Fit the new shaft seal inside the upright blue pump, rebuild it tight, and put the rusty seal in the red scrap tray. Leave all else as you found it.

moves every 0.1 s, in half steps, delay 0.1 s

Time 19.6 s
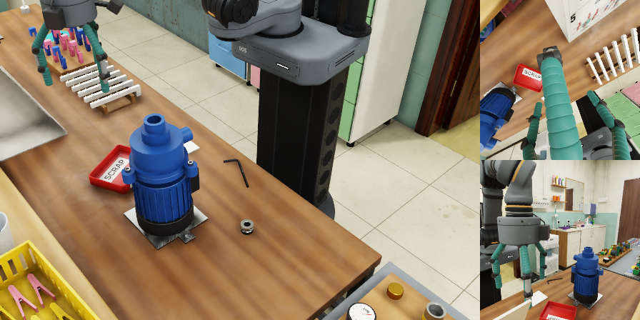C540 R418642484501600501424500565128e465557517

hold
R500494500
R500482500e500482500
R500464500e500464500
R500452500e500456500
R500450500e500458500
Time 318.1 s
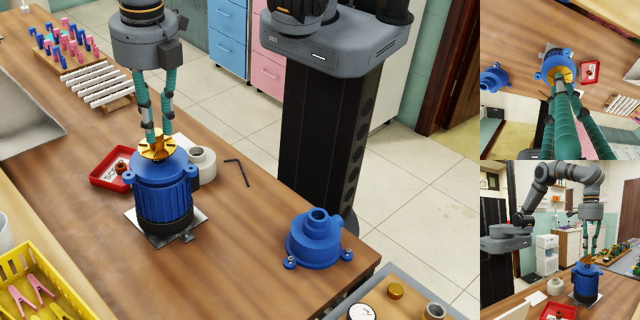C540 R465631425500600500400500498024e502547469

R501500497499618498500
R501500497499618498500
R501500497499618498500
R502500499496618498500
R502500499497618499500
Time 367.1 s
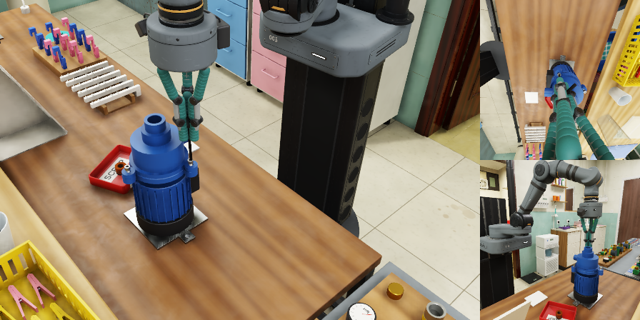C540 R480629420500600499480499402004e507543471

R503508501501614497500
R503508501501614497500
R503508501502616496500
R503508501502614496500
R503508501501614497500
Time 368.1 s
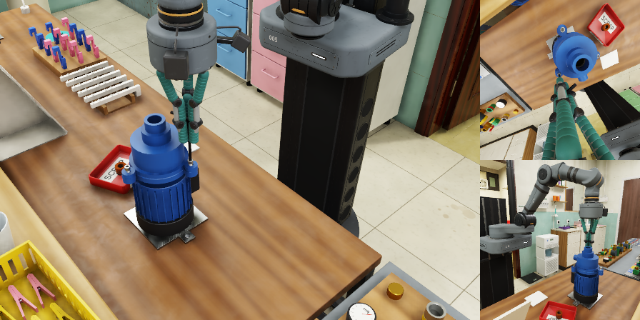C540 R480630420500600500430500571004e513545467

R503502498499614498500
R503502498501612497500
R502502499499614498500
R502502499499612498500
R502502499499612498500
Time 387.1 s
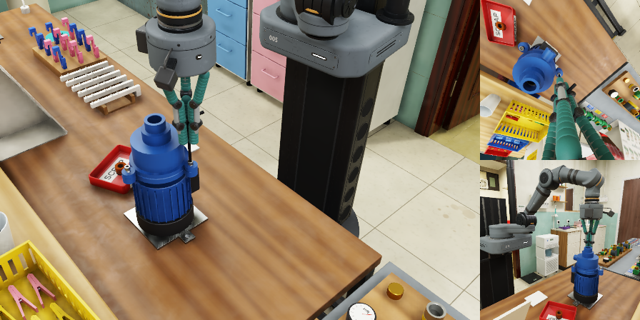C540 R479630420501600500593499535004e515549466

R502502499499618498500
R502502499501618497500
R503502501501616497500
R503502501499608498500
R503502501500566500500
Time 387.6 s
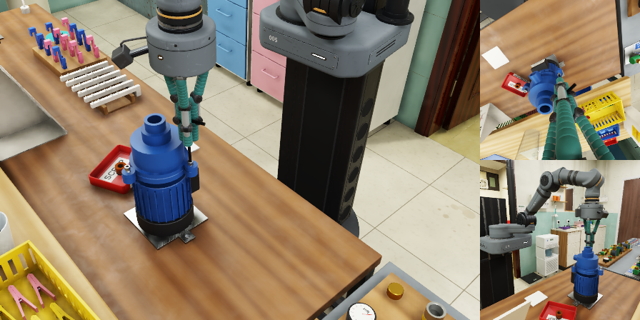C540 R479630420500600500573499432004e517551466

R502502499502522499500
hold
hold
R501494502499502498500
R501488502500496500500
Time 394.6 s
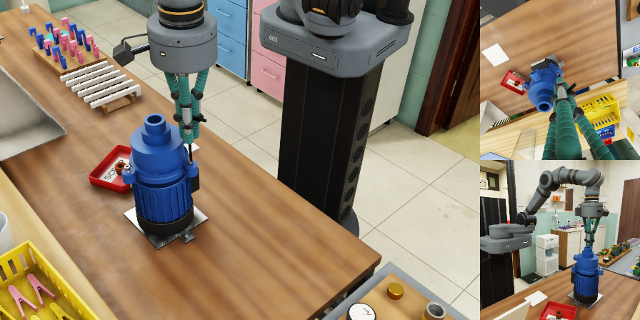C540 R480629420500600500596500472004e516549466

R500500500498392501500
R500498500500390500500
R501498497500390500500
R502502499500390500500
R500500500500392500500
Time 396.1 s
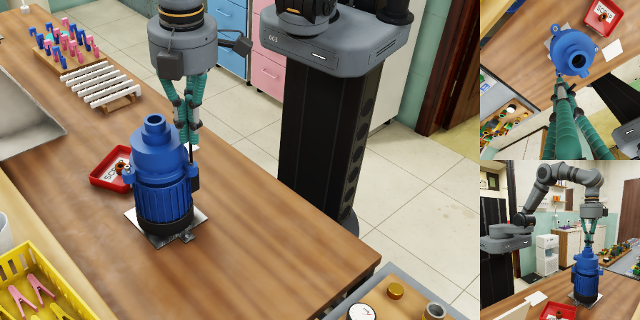C540 R480630420500600499429501570004e511544468

R499508498502610499500
R500508500502612499500
R500508500499612498500
R501508502501612497500
R501508502502612499500
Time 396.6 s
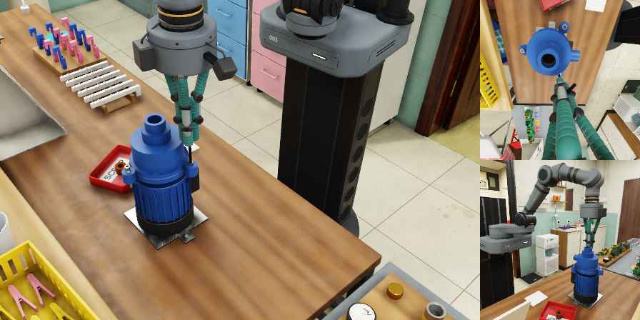C540 R480630419500600499521501598004e513546467

R501508502503614498500
R501508502502614496500
R501508502501612497500
R503508501502612499500e512514493
R503508501503612498500e511518491
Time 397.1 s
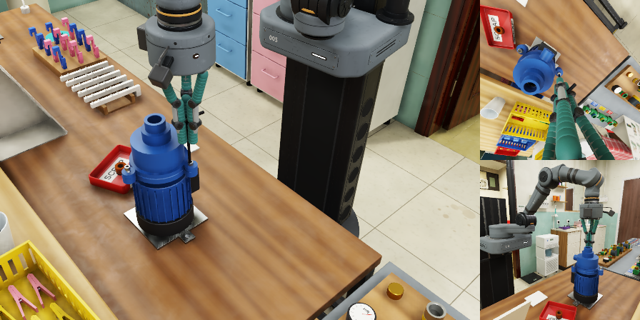C540 R479630419500600499595500530004e515548466

R503508501502614496500
R503508501501612497500
R504508502501612497500
R503508501501606497500
R502504499502564499500
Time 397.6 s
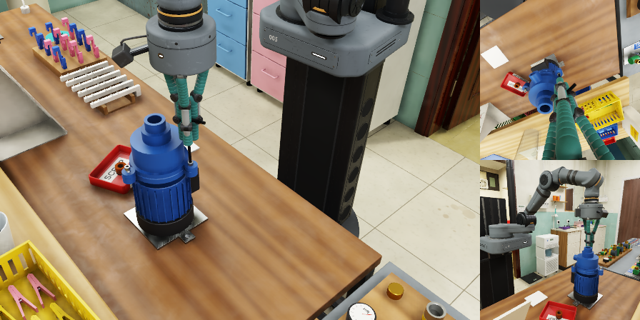C540 R479631420501600499574499432004e517551465

R502502499502522499500
hold
hold
R503490501
R502478499500496500500
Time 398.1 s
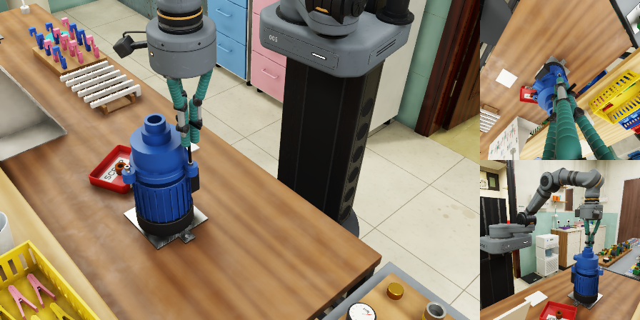C540 R479631420500600500560500420004e517551465

R499476494500474500500
R491484489500446500500
R486494480500418500500
R483498475500400500500
R484498472498394501500
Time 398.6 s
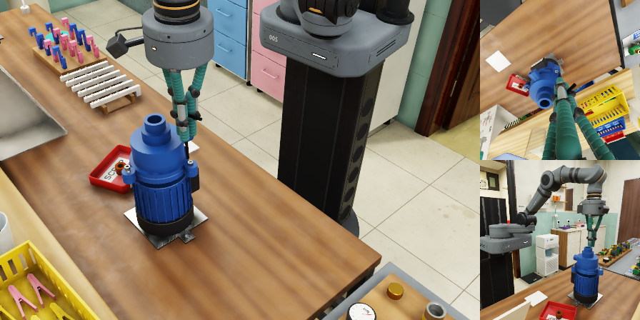C540 R478626416501600501590500457004e512551463

R485498474497392499500
R483498475497390499500
R480500477498390501500
R476500484498392501500
R475500489498390501500
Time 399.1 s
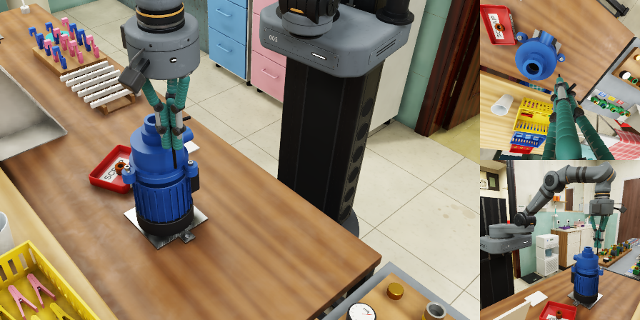C540 R473626410500600501583499556004e504554459

R473500493497390499500
R470500492499392498500
R468500493500392500500
R469500495498392501500
R473500502498390501500
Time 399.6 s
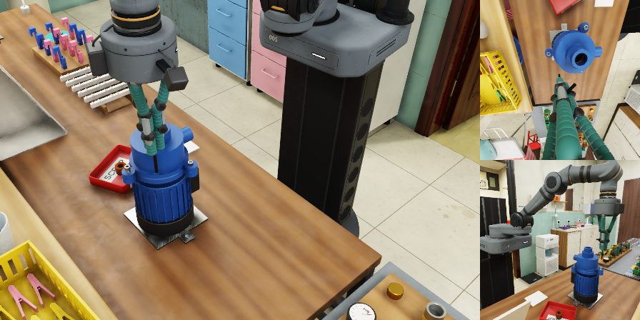C540 R465626408500600500493500600004e494559458

R475500508500390500500
R475500513500390500500
R477502516500392500500
R477500520498392501500
R477500520500390500500
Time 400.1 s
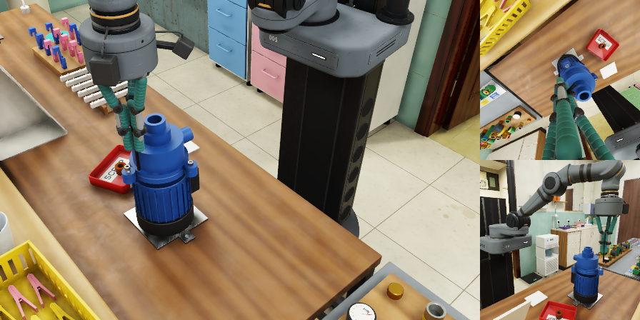C540 R458626411500600500410500544004e488559462

R480500517500392500500
R483502515500390500500
R490502511501390502500
R496500505501392502500
R500500500501392502500
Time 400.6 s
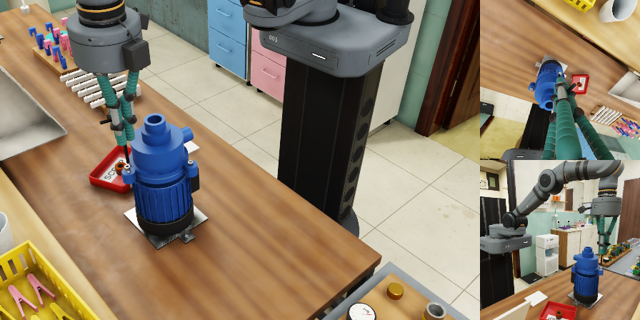C540 R454626415501600500417500444004e484559465

R499502498500392500500
R498502501500398500500
R498500501498410501500
R500498500498432501500
R500500500500454500500
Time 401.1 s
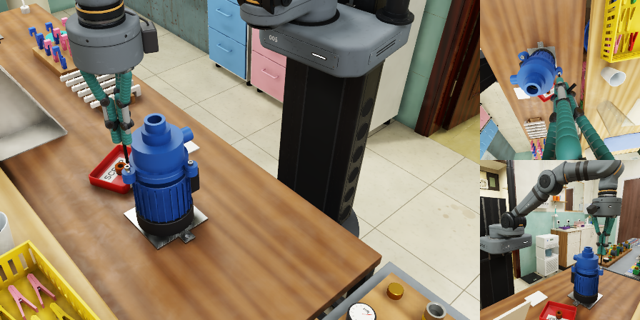C540 R453627415500600500496500400004e483559465

R500500500500472500500
R500500500500486500500
R500500500500494500500
hold
hold
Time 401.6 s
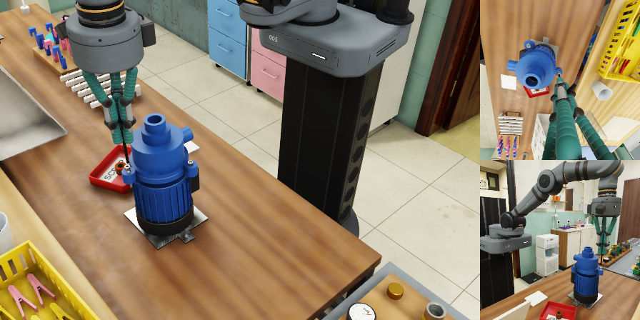C540 R453627415501600500516500401004e483560465

hold
R498506501
R497512502500502500500
R496514500
R497512499499510503500
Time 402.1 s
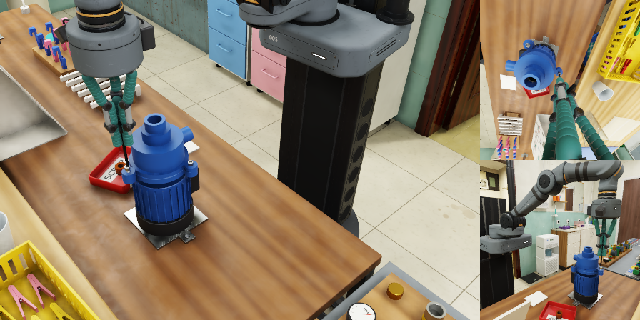C540 R453629415501600500515500401004e482560465

R502506499499550503500
R500504500500592500500
R500502500499612498500
R500502500499616498500
R502502499499616498500
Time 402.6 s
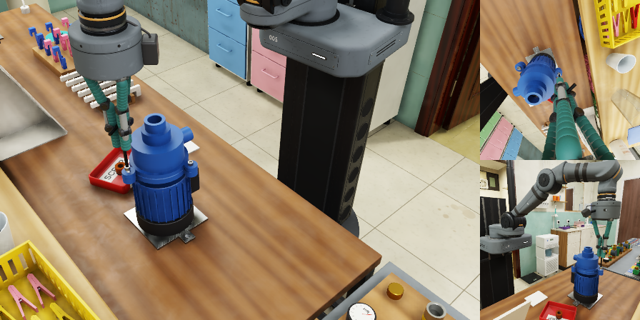C540 R453630415499600499438499421004e484558466

R502502499499616498500
R502502499499614498500
R502502499501614497500
R502502499501616497500
R502502499499616498500
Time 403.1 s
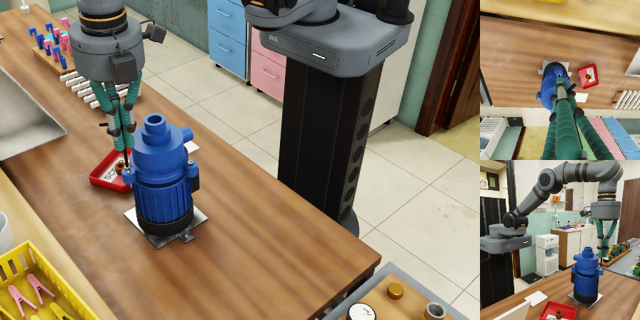C540 R453630415500600500402500520004e485558464

R502500499499616498500
R501500497499614498500
R501500497499616498500
R501500497498616501500
R501500497498614501500
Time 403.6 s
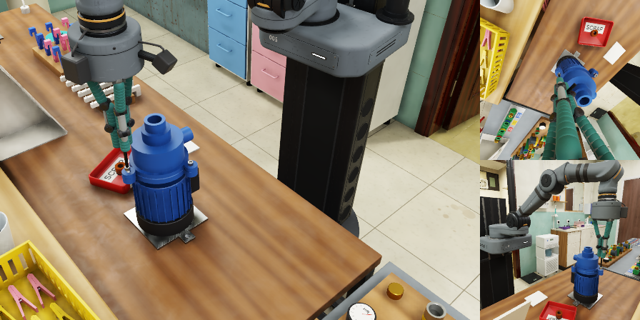C540 R453630415500600500474500597004e487558463

R500500496499614498500
R498500497499616498500
R499500498497614499500
R499500498498616501500
R499500498498616501500
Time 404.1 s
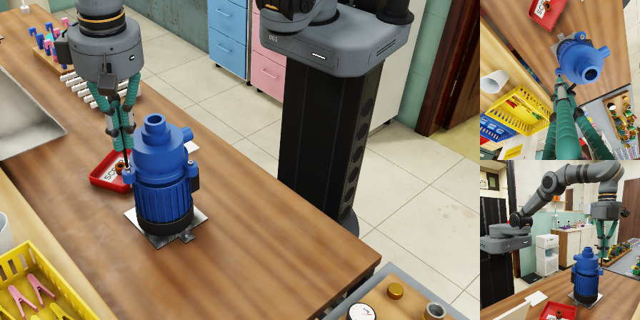C540 R453630415500600500574500567004e489560461

R499500498498616501500
R497500499498614501500
R497500499499614498500
R497500499499616498500e507524491
R498500501500616500500
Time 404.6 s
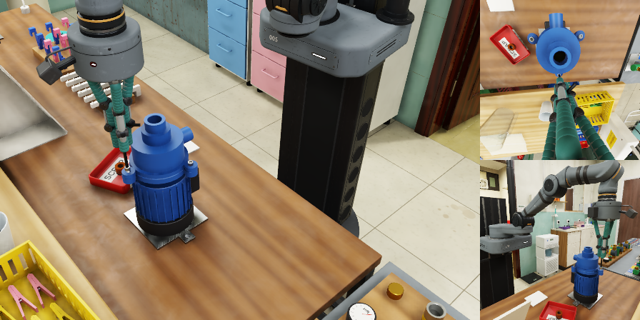C540 R453630415501600500593499463004e491563459

R498500501501608502500
R498500501501566502500
R498500501498522501500
hold
hold
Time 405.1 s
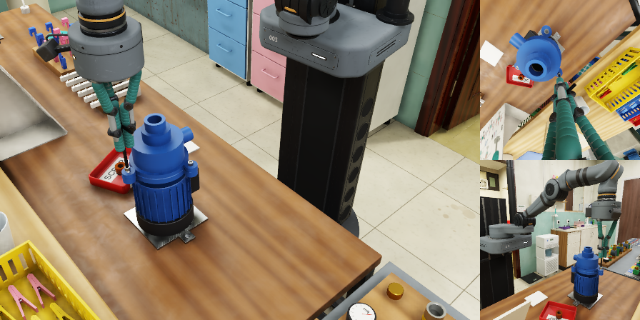C540 R453630415500600499563499422004e492565458

R500494500503502501500
R500488500501496502500
R500490500500454500500
R502496499500410500500
R499500498500392500500
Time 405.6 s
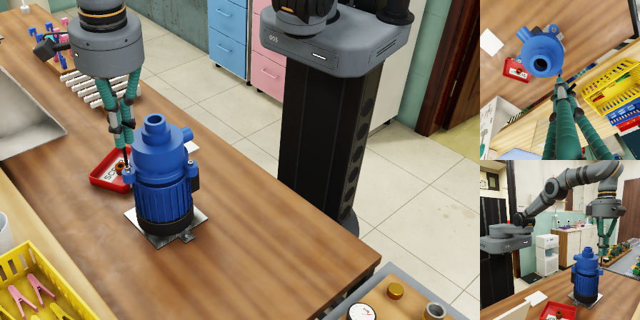C540 R453628415499600500585501448004e491563459

R501500497500388500500
R500500500500388500500
R500498500500388500500
R501500497500388500500
R501500497500388500500
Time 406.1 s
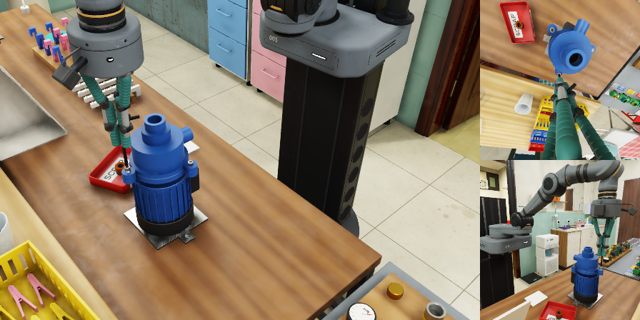C540 R453628414500600500587500550004e489560461

R500498500500388500500
R501500502500388500500
R503500501500388500500
R502500499500388500500
R502500499500388500500
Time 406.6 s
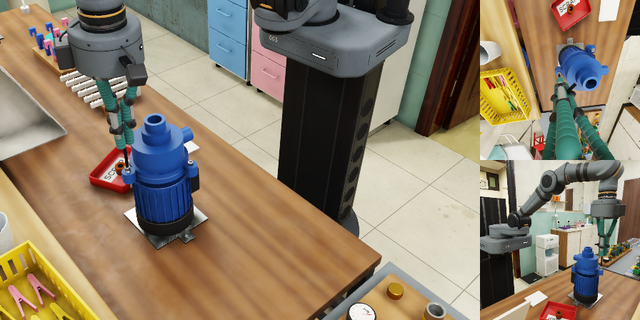C540 R453628414500600500497500600004e487558463

R500500500500388500500
R501500502500388500500
R501500502501388502500
R501500502501388502500
R501500502500386500500
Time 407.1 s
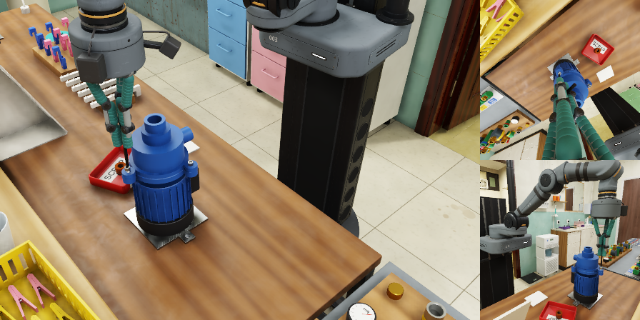C540 R454628414499600500411499545004e485558464

R499500503500388500500
R498500501501388502500
R500500500501388502500
R500500500503388501500
R500500500502388499500
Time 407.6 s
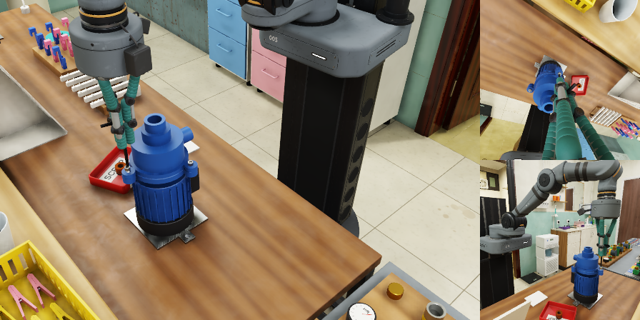C540 R453628415499600500418500443004e484559465

R498500501500386500500
R498502501501386502500
R500504500501396502500
R500508500500436500500
R500510500500486500500
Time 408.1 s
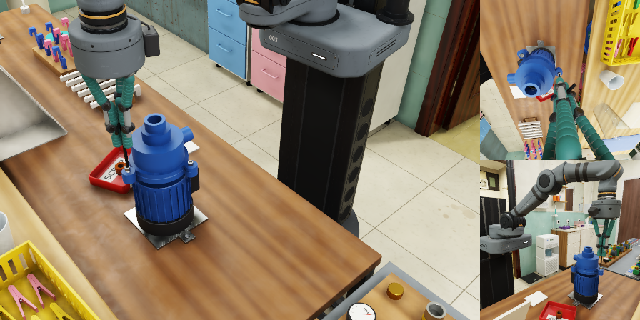C540 R453629415500600500496500400004e483559466

R500506500500546500500
R503506501499594498500
R503506501499614498500
R502506499501620497500
R502506499501620497500
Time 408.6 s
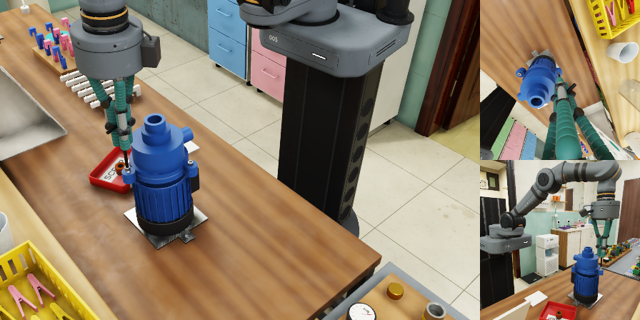C540 R453629415499600499426499433004e484558466

R503506498501618497500
R503502498499618498500
R503502498499618498500
R503502498499618498500
R503502498499618498500
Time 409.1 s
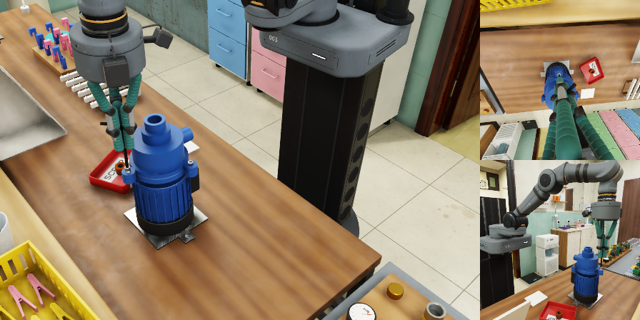C540 R453630415499600501408499538004e485558464

R502502499497616499500
R501502497496618498500
R501502497498616497500
R501502497499616498500
R501502497500616500500
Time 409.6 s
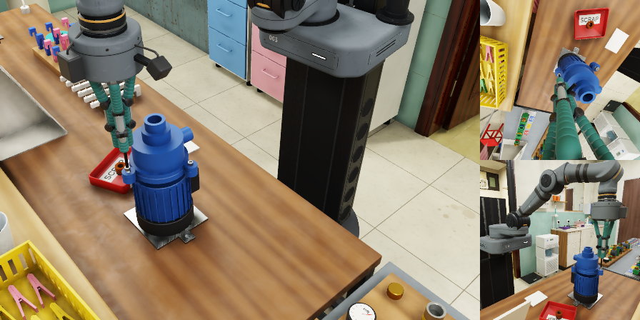C540 R453630415500600500493500600004e487558463

R501502497498616501500
R501502497497616499500
R499502498497616499500
R499502498499616498500
R499502498499616498500
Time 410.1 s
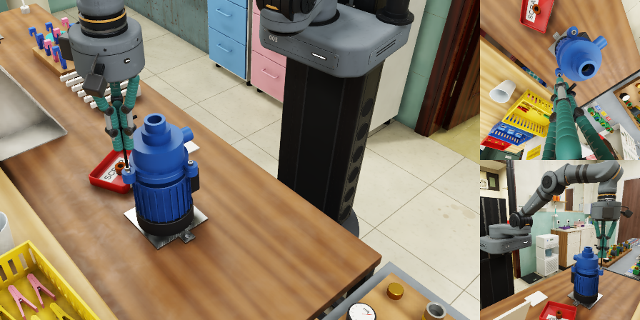C540 R453630415500600500587500550004e489559461

R499502498500618500500
R500502500500616500500
R500502500500616500500
R500502500499618498500
R500502500500616500500
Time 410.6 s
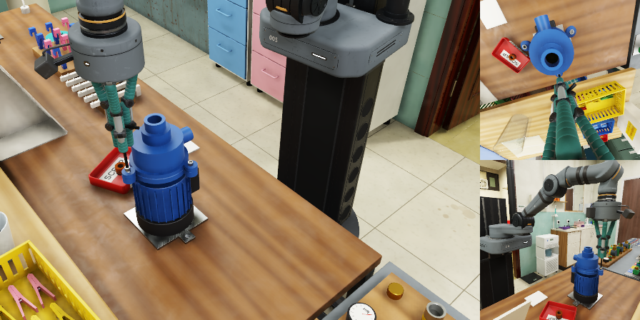C540 R453630415500600500582500443004e491562459

R500502500500608500500
R501502502500568500500
hold
R500502500500504500500
hold
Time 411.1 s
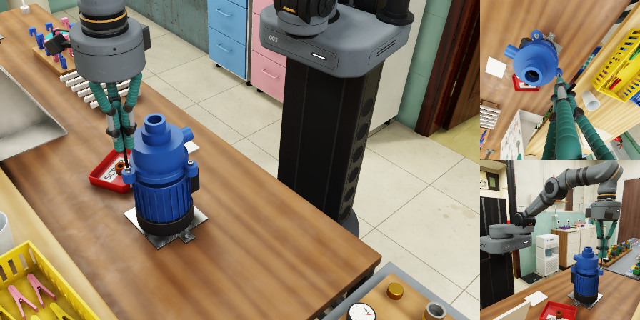C540 R453630415499600500543500410004e492564459

hold
R498494501
R498488501500494500500
R498488501500454500500
R500494500500406500500
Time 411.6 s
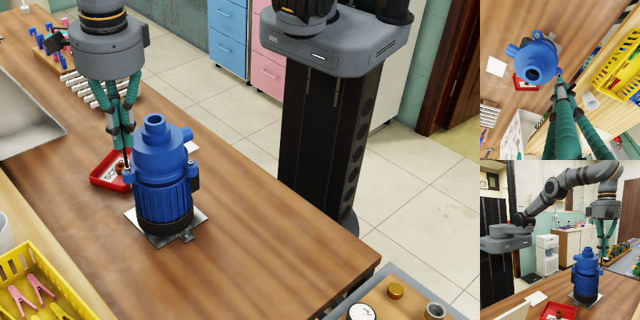C540 R453628415499600500556500417004e492563459

R499500498500386500500
R499500498500382500500
R499498498501384502500
R499500498501384502500
R501500497500384500500
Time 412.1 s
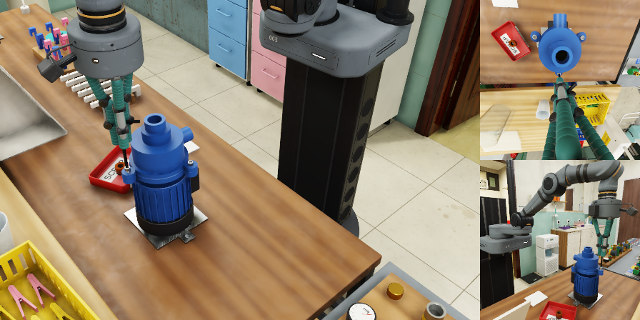C540 R453628414499600500599501513004e489560461

R502500499500384500500
R500500500500384500500
R502498499500384500500
R502500499500384500500
R502500499500384500500
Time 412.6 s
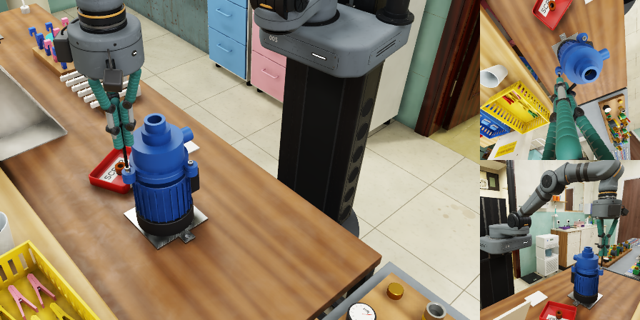C540 R453628414500600500532500595004e487558463

R500500500500382500500
R501500502500382500500
R501500502500384500500
R501500502501384502500
R501500502501384502500
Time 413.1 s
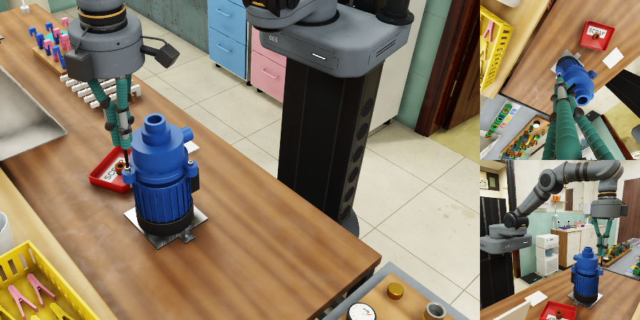C540 R454628414500600500428500570004e485558464

R501500502501382502500
R498500501500384500500
R500500500502382499500
R499500503501384502500
R501500502501384502500
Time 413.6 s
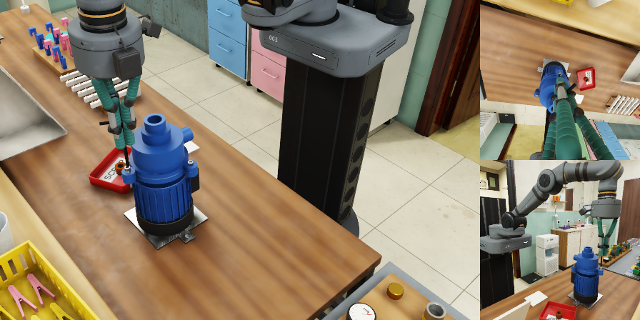C540 R453628415500600500406500466004e484558465

R501500502501382502500
R498500501501382502500
R497502499501382502500
R497504499500392500500
R500508500500432500500
